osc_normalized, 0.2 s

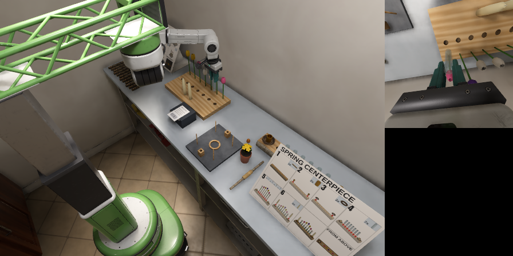R 764 117 222, 9 0 -100, 0 100 0, 20. Base. Camera 51 -693 1057, 35 55 -76, 79 -61 -8

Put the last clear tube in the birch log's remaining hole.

[0.001, -0.357, 0.015, 0.000, 0.000, 0.000, 0.70, 0.000, 0.000, 0.000]
